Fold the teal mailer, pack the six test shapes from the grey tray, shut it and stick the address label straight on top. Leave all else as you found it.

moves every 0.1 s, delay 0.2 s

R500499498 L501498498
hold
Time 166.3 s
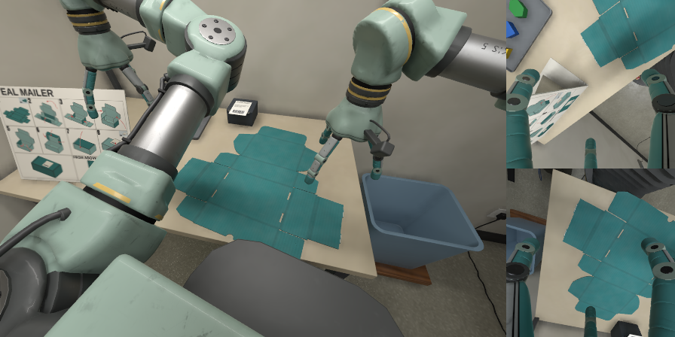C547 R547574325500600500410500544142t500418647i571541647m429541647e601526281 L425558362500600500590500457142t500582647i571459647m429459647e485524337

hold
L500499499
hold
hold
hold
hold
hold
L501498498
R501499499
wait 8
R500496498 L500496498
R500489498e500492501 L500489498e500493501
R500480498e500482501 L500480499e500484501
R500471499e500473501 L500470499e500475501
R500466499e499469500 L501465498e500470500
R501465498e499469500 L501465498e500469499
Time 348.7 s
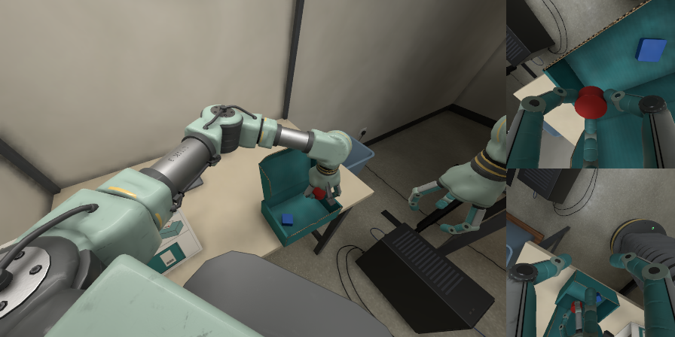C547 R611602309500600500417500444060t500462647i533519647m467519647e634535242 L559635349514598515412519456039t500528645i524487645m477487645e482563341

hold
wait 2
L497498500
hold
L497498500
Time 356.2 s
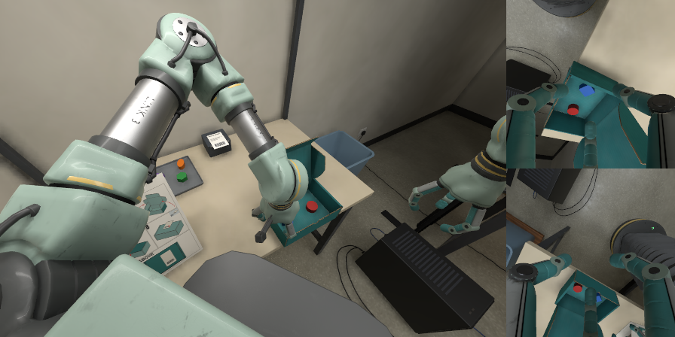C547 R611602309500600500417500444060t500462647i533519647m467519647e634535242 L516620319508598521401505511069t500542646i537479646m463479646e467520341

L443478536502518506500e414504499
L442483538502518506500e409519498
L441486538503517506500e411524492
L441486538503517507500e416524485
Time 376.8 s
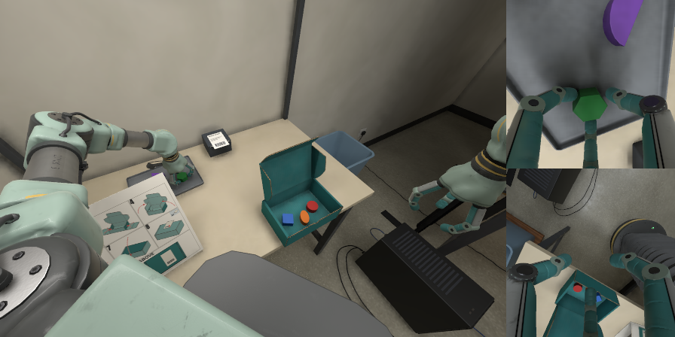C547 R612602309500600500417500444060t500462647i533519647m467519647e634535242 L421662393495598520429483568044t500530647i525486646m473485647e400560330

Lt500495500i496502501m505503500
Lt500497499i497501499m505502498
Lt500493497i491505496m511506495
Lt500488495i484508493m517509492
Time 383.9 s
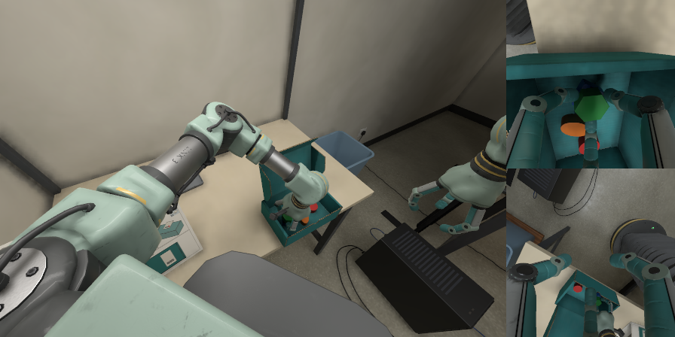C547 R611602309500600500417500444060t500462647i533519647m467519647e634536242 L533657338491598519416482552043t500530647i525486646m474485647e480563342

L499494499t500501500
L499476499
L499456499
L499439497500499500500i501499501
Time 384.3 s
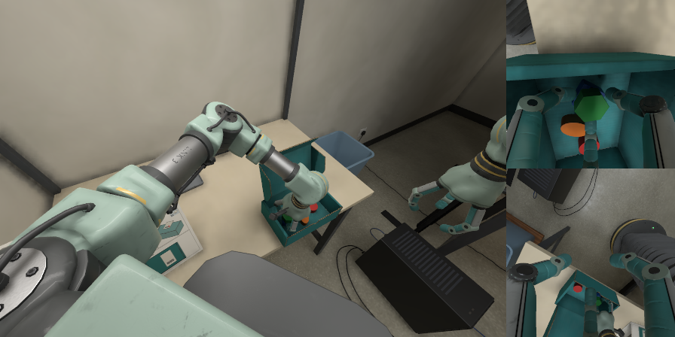C547 R611602309500600500417500444060t500462647i533519647m467519647e634535242 L533656337491598519416482552048t500532647i527484646m472484647e480562342

L496435490500498500500
L488445473501494499500
L478460457501490498500t500505500i504498500m496497500
L468470448501486498500t500506500i505497500m495497500
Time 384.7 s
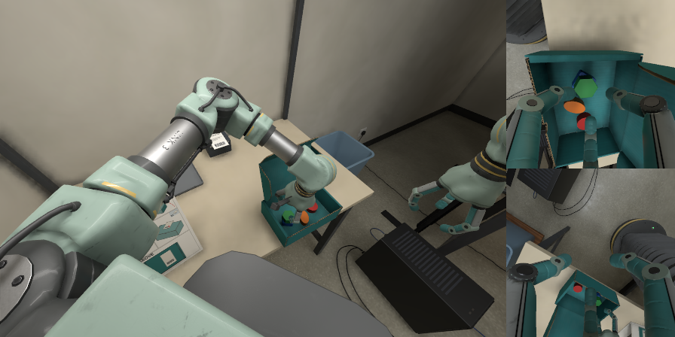C547 R611602309500600500417500444060t500462647i533519647m467519647e634536242 L532636335491598519415483550049t500532647i528484647m472484647e478546343

L462471451501485498500
L461461469501485498500
L461452489501485498500t500501500
L455454511501485497500
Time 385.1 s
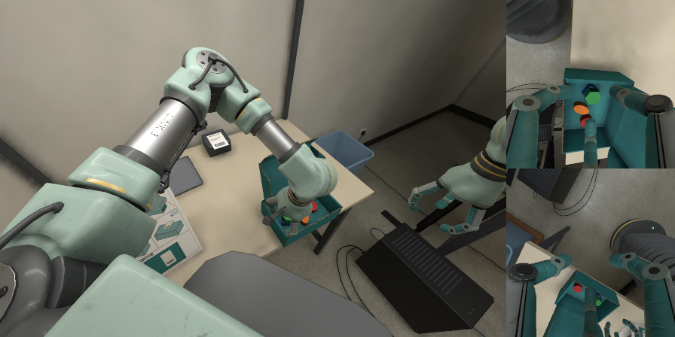C547 R611602309500600500417500444060t500462647i533519647m467519647e634536242 L522626320491598519408485536060t500538647i533481647m468481647e476533342

L448463524501485497500
L441474532501485497500e420486501
L438480535501485498500e417495498
L437484535501485498500
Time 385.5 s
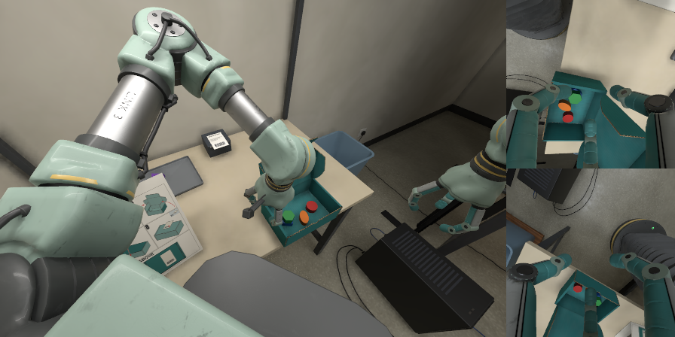C547 R611602309500600500417500444060t500462647i533519647m467519647e634536242 L506613326492598519403488520061t500538647i533481647m467481647e457521342

L437485535501485498500
L437485535502485497500
L437485535502485497500
L437485535502485497500e423519473
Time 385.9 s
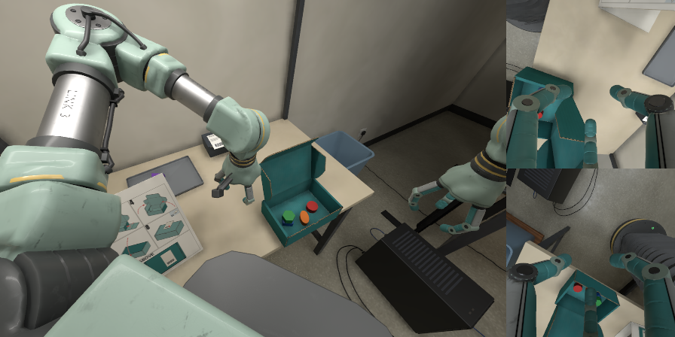C547 R611602309500600500417500444060t500462647i533519647m467519647e634536242 L487608338491598518400491503061t500538647i533481647m467481647e429522339

L437486535502485498500e429524471
L437487536502485498500
L437488536502486498500
L437490536501486498500e451528469
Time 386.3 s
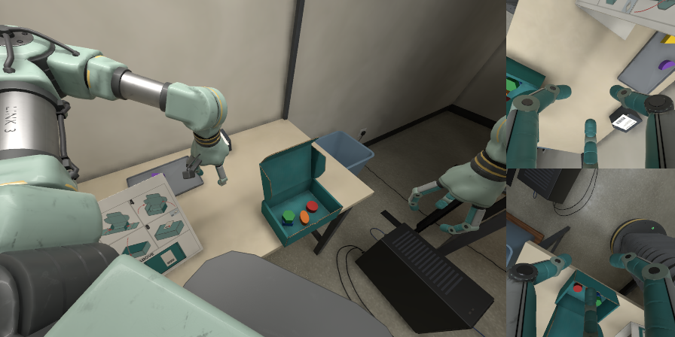C547 R612602309500600500417500444060t500462647i533519647m467519647e634536242 L467604350492598519401494486061t500538647i533481647m467481647e404528330

L436493535501486498500
L436496535501485498500
L436499536502485498500
L438507535502485498500
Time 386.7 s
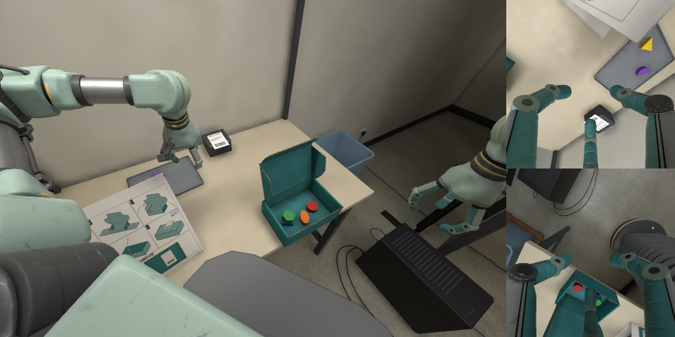C547 R612602309500600500417500444060t500462647i533519647m467519647e634536242 L446602362492598518404498471061t500538647i533481647m467481647e388537319

L441516533502485498500
L446530530502485498500
L451541527502485498500
L455548525502485498500
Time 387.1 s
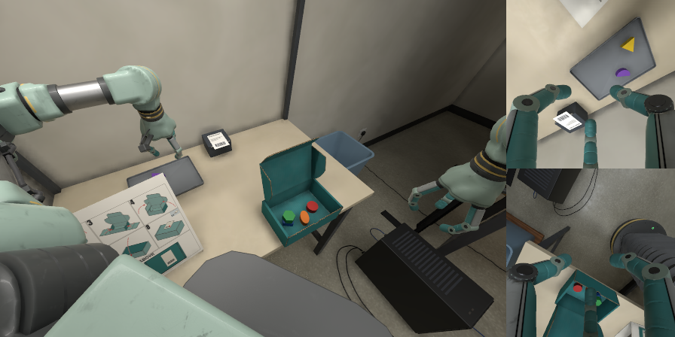C547 R612602309500600500417500444060t500462647i533519647m467519647e634536242 L427606374492598518411501455061t500538647i533481647m467481647e382544313

L456551524503486498500
L457552523503487498500
L458552523502490498500
L460551522
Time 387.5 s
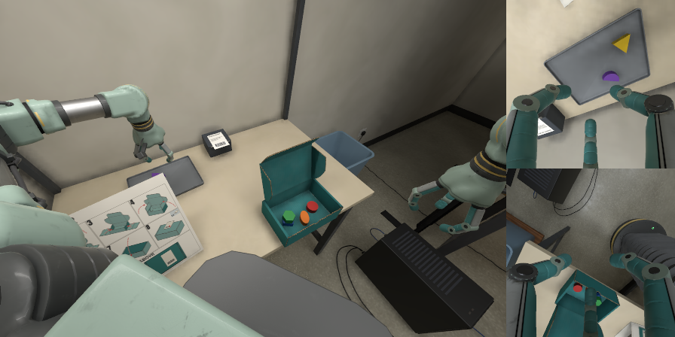C547 R612602309500600500417500444060t500462647i533519647m467519647e634536242 L412623383491598518419504441061t500538647i533481647m467481647e382548313

L463547521
L470538517502499500500
L478528513
L488515507
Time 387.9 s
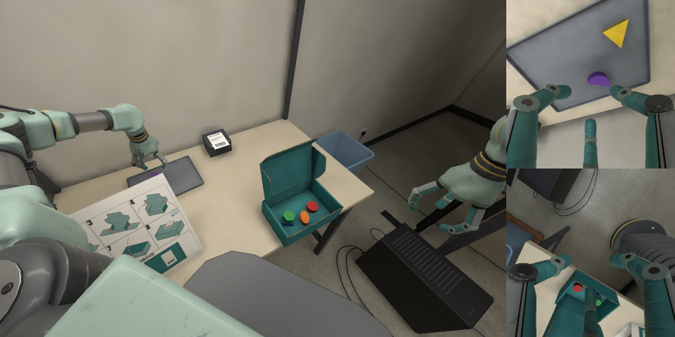C547 R612602309500600500417500444060t500462647i533519647m467519647e635536242 L399639390492598518423505437061t500538647i533481647m467481647e386552317

hold
L499500500
hold
hold
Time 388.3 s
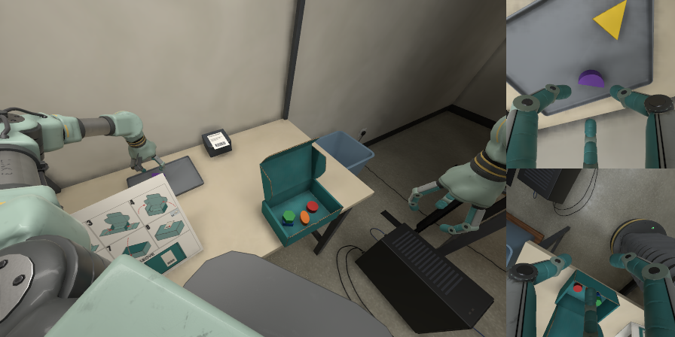C547 R612602309500600500417500444060t500462647i533519647m467519647e635536242 L396643392491598519423506436061t500538647i533481647m467481647e387553319

L501501498500501500500t500499500i499501500m502501500
L498513498499504501500t500495500i495503500m505503500
L496527497499508502500
L495537498499509502500t500495500i495503500
L495540498500507502500t500497500i496502499m504503499
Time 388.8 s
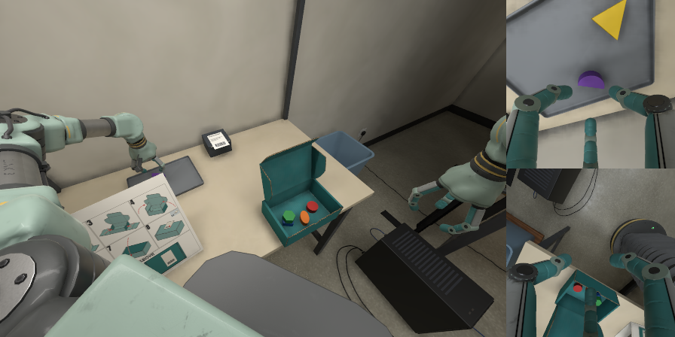C547 R612602309500600500417500444060t500462647i533519647m467519647e634536242 L396647392491598519421505439053t500535647i530483647m471483647e388555320

L497535498500504501500t500493498i492505497m509505497
L498528498t500499500i500501500m501500500
L500517498500501500500i502499501m498499501
hold
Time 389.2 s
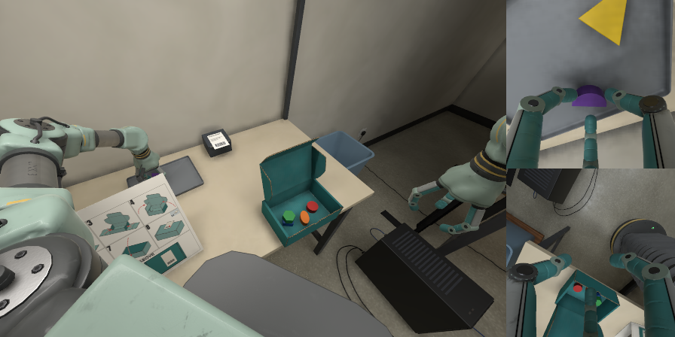C547 R612602309500600500417500444060t500462647i533519647m467519647e634536242 L394660392491598519417503444039t500529646i524486645m477487645e392561323

Lm498499500
Lt500496500i497501500m504502500
Lt500495500i496502500
Lt500495500
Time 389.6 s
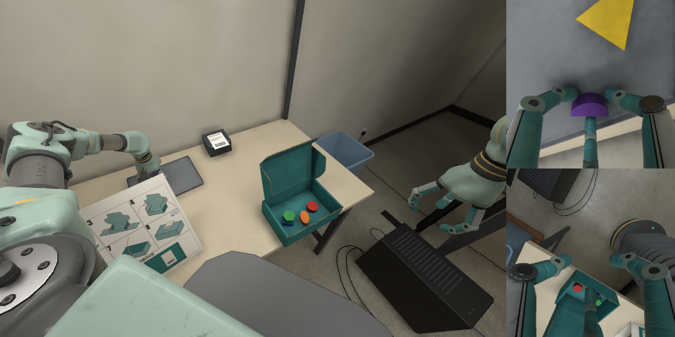C547 R612602309500600500417500444060t500462647i533519647m467519647e634536242 L394662392491598519417503445044t500530647i525485646m474485647e393562324

Lt500495500i497502500m505503500
Lt500495500i497502501m505503500
Lt500495500i497502501m505503500
Lt500499500i499500500m502501499
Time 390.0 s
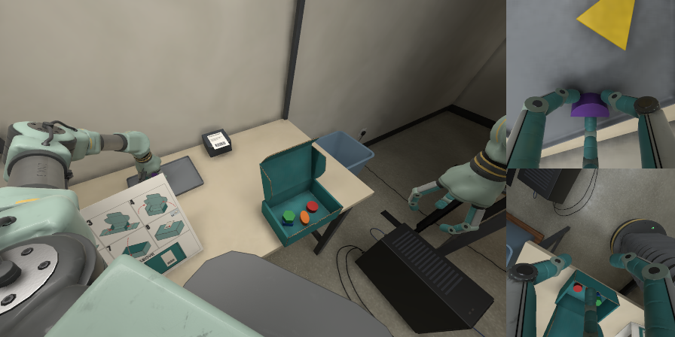C547 R612602309500600500417500444060t500462647i533519647m467519647e634536242 L394662392491598519417503445032t500524647i521488646m479488647e393562324

Lt500495498i494504497m508505496
Lt500490495i488507493m514508492
Lt500487494i484509492m517510491
Lt500490495i487507494m514508493
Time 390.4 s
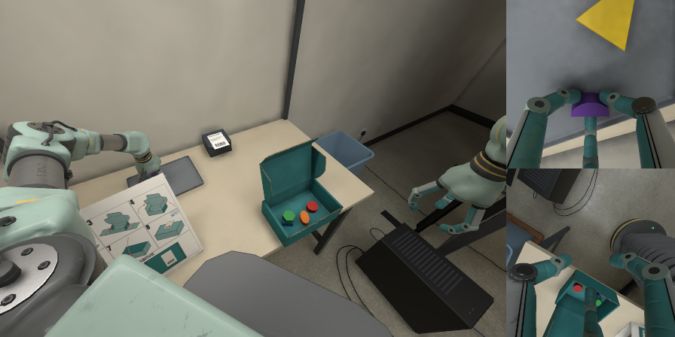C547 R612602309500600500417500444060t500462647i533519647m467519647e634536242 L394662392491598519417503445029t500522646i520489646m481489646e393562324

Lt500492497i490505496m511507495
hold
Li490504496
hold
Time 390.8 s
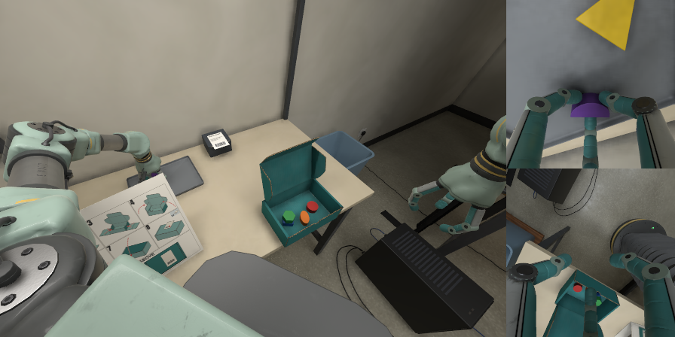C547 R612602309500600500417500444060t500462647i533519647m467519647e634536242 L394662392491598519417503445029t500522646i520489646m481489646e393562324

hold
L503475497
L507453495e485474489
L515436490
L524434485t500491496i489505495
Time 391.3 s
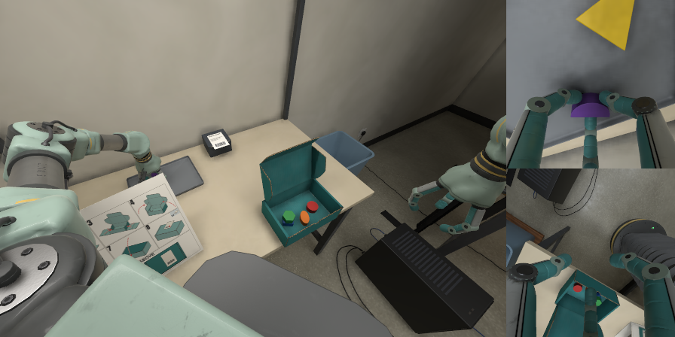C547 R612602309500600500417500444060t500462647i533519647m467519647e634536242 L394659392491598518417503445029t500522646i520489646m481489646e391559322

L532437480500501500500t500490496i487506495m513508494
L536439478t500488495i486507494m515509493
L538440478i485507493m516510492
L539441477500501500500
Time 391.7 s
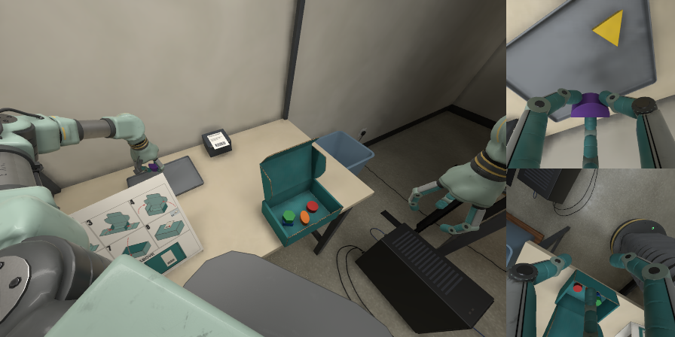C547 R612602309500600500417500444060t500462647i533519647m467519647e635536242 L402639387491598519416504445028t500522646i519489646m481489646e383551315

L540441477
L540441476499501500500
L541443475499501500500
L544446474
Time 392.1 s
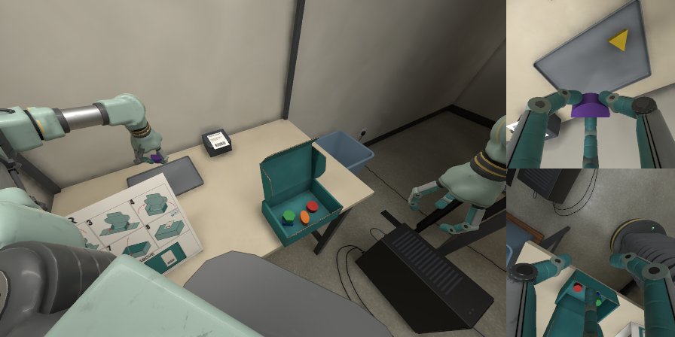C547 R612602309500600500417500444060t500462647i533519647m467519647e634536242 L414620380492598520416504446028t500522646i519489646m481489646e380548311

L550458471499501500500
L556470468499502500500e516481518
L560484465e520481522
L562492463e526478526
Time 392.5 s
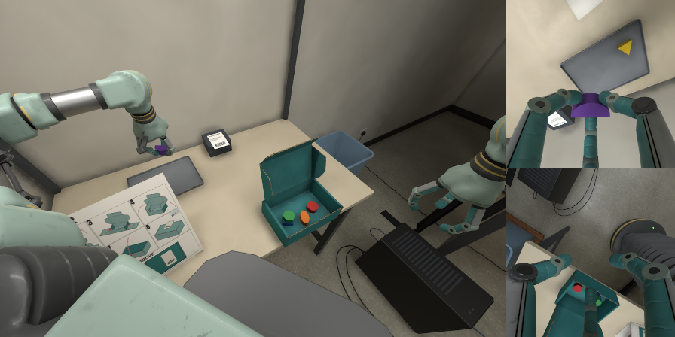C547 R612602309500600500417500444060t500462647i533519647m467519647e634536243 L429604372492598520415504447028t500522646i519489646m481489646e382544313

L563498462t500489495i487505494m514509493
L563501462500501500500t500488495i485506493m516510492
L563504462t500492497i490504496m511507495
L562507462m512508495
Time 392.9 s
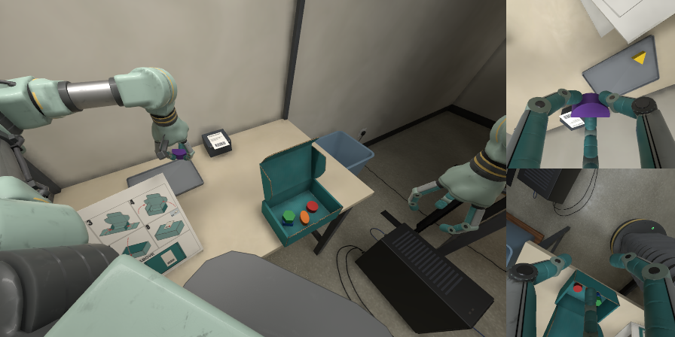C547 R612602309500600500417500444060t500462647i533519647m467519647e634536242 L448601360492598520415503448028t500521646i519489646m481489646e390537321

L562510462499501500500t500490496i488506495m514508494
L562511463t500488495i486506493m516509492
L562512463i485507493m516510492
L562512463500501499500
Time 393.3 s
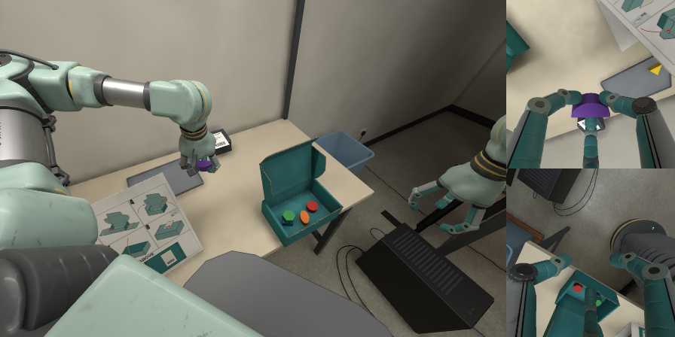C547 R612602309500600500417500444060t500462647i533519647m467519647e634535242 L469604348492598520414503449028t500522646i519489646m480489646e408531333

L561512463500502499500i486507493
L561513462
L561513462
L561513463500501499500
